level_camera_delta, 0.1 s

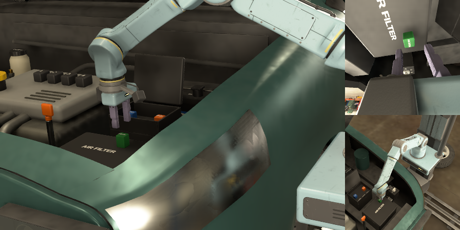R -174 507 1381, 1 100 -1, 49 0 87, 42. Base. Camera 724, -2 34 94, 100 6 0

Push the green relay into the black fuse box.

R500504500 B500500500
